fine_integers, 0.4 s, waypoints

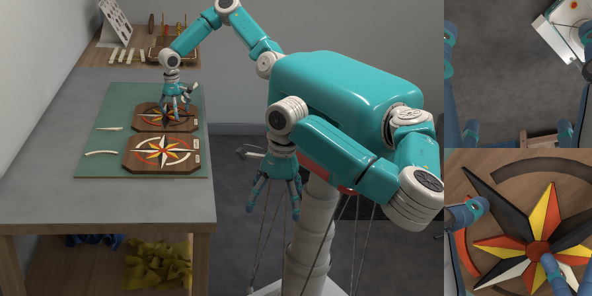R 243 -602 49, -10 4 -99, 91 -40 -11, 72, tips 0 -43 123, 96 0 109, 0 43 123, -96 0 108. L 405 206 199, 0 0 -100, 0 -100 0, 126, tips 0 73 123, 73 0 123, 0 -73 123, -73 0 123. Base. Camera 972 802 793, -49 -71 -50, -84 54 5
24305,-60150,4913,-25528,-16720,886,7208,0,-4253,12310,9583,0,10863,0,4295,12326,-9602,0,10845,40465,20561,19859,-31416,-1,26,12610,0,7273,12312,7281,0,12308,0,-7279,12308,-7279,0,12309,0,0,0

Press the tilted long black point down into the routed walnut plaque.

24608,-59666,4729,-25532,-16739,878,7211,0,-4273,12313,9542,0,10908,0,4240,12271,-9575,0,10880,40477,20571,19851,-31416,-3,15,12610,0,7274,12311,7281,0,12308,0,-7281,12308,-7280,0,12308,25,1,-3
